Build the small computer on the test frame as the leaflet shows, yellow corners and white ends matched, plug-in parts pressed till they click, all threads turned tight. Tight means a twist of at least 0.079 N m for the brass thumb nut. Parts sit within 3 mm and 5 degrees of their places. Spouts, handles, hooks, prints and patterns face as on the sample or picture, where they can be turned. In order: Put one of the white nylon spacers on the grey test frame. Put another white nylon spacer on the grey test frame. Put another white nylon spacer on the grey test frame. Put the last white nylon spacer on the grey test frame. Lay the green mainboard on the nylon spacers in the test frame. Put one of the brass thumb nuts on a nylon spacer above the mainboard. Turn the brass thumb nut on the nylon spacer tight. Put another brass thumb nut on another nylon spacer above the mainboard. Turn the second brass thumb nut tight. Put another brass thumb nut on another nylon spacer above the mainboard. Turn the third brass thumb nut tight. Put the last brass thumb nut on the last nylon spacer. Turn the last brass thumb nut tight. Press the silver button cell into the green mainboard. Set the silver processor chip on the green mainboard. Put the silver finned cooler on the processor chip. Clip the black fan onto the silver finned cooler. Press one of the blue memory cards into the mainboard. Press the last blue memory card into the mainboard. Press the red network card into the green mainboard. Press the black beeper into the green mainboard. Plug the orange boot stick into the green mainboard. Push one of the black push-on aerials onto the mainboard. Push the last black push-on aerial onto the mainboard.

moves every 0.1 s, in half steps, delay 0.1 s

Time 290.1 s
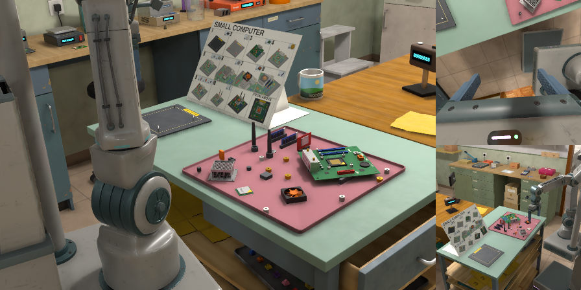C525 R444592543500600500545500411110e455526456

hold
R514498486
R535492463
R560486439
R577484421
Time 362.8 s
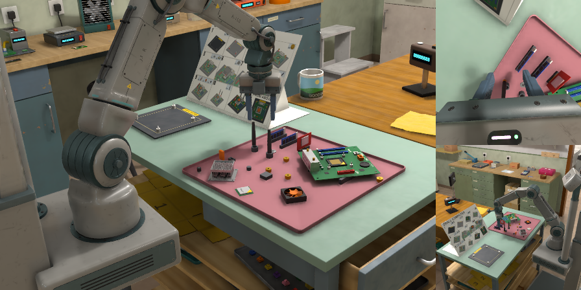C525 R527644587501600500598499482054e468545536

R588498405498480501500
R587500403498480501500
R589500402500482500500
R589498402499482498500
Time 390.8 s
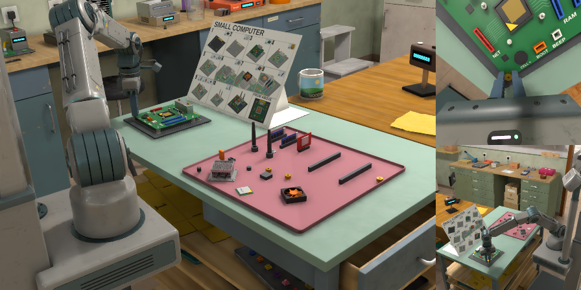C525 R426655645500600500496500400013e410564565

R500500500499622498500
R500500500500622500500
R500500500500622500500e462522502
R500500500500618500500
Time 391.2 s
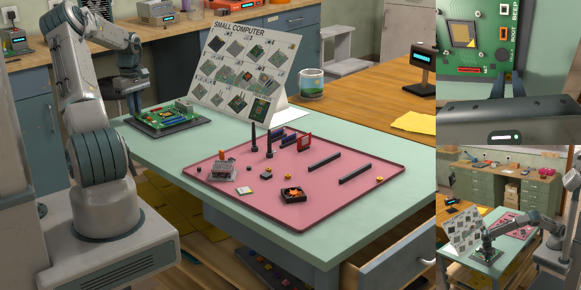C525 R426655645500600500421500439013e404567565

R500500500500600500500
R500500500500572500510
R500500500500518500505
R502500499500462500500
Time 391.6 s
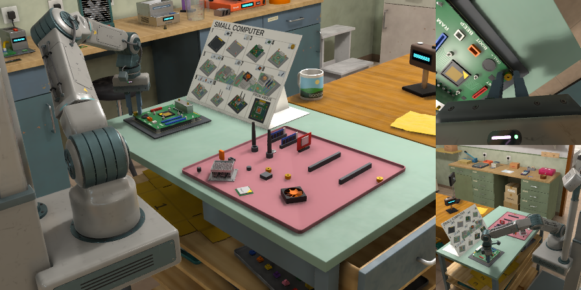C525 R426655645500600500400500504023e398570566

R502498499500416500500
R502500499500392500500
R499500498500380500500
R500500500500378500500e527484498
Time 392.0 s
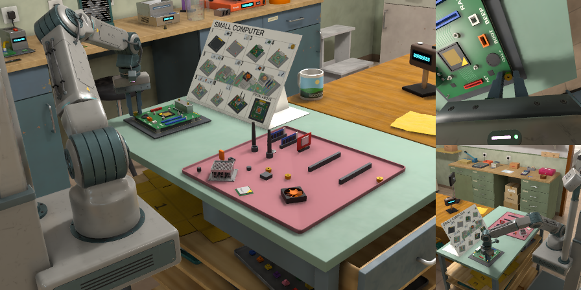C525 R426655645500600500409500458018e402568565

R500498500500378500500
R500500500500378500500
R502500499500378500500
R499498498500376500500
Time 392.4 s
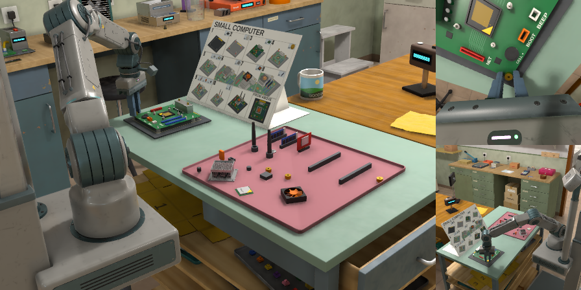C525 R426655645500600500473500404018e408564565

R500498500500376500500
R500500500500378500500
R500500500500378500500e528494500
R499500498500378500500
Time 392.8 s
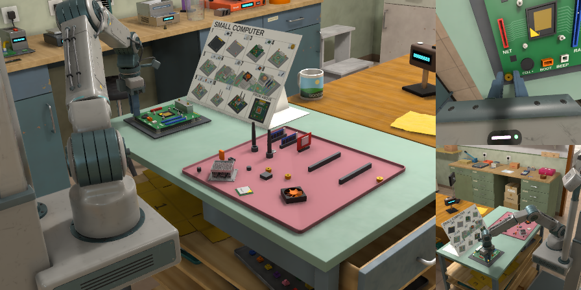C525 R426655645500600500556500417018e415561565

R499500498500378500500
R502498499500378500500
R502498499499378498500
R500500500499378498500
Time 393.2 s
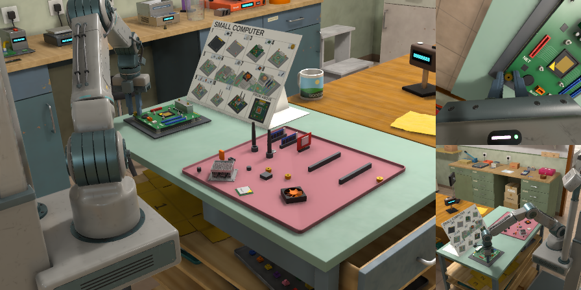C525 R426655645500600501599500490018e422560565

R500500500500378500500
R500500500498378501500e530500501
R500500500498378501500
R500500500500378500500
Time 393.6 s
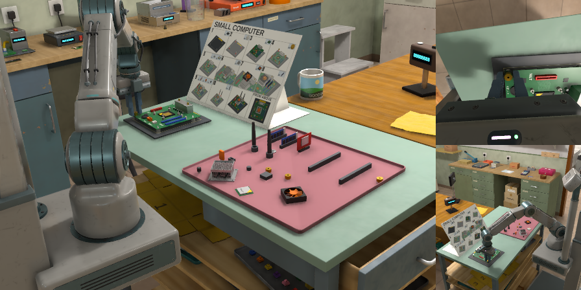C525 R426655645501600500572499569018e429560565

R502500499500378500500
R501498497500378500500
R500500500500378500500
R500500500500378500500
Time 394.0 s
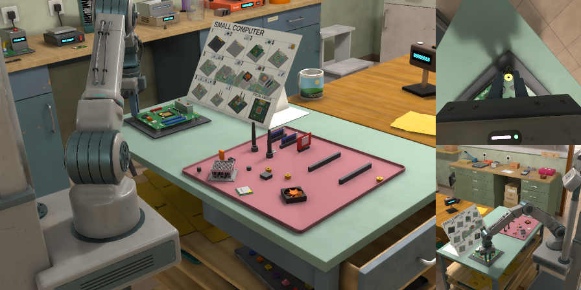C525 R426655645501600500494500600018e436560565

R500500500500378500500e527506503
R500500500500378500500
R500500500500378500500
R502500499500382500500
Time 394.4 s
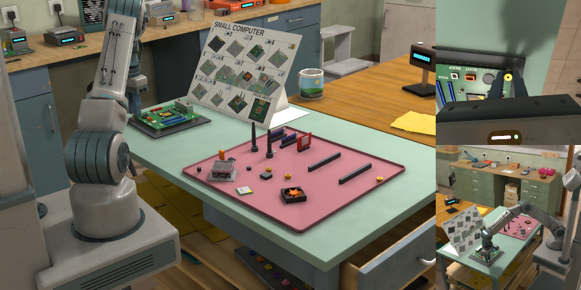C525 R426655645501600500420500560018e442562566

R500500500500400500500
R500498500500424500500
R500500500500456500500
hold
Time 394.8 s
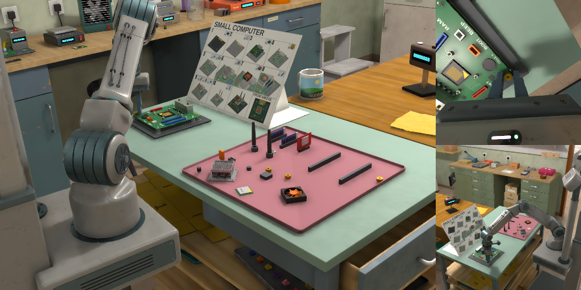C525 R426655645501600501400501493018e448564566

hold
hold
R499500498500526500482
R499500498500556500500
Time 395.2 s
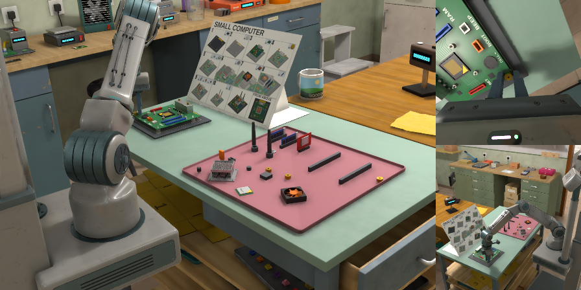C525 R426655645501600501401501486018e449564566

R500500500500588500500
R500500500500610500500
R500500500500620500500e463488497
R500500500500622500500
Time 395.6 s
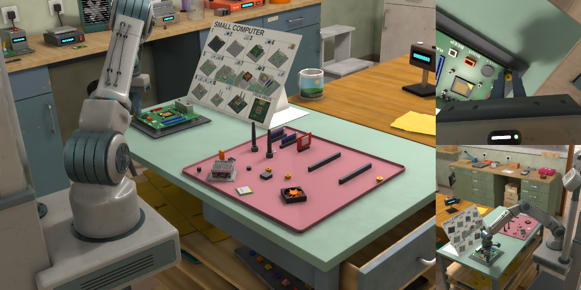C525 R426655645501600500409501541014e445563566

R500500500500622500500
R500500500500622500500
R500500500500622500500
R500500500502622499500
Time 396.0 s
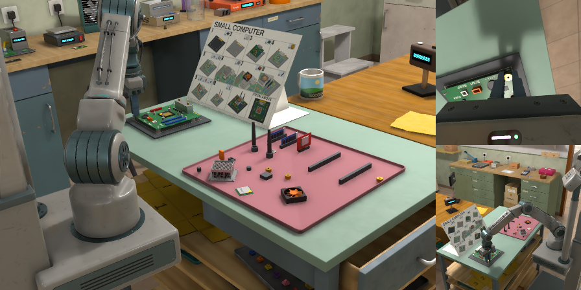C525 R426655645501600500472500596014e437561566

R500500500502624499500
R500500500500624500500e460498496
R500500500500622500500
R500500500500622500500
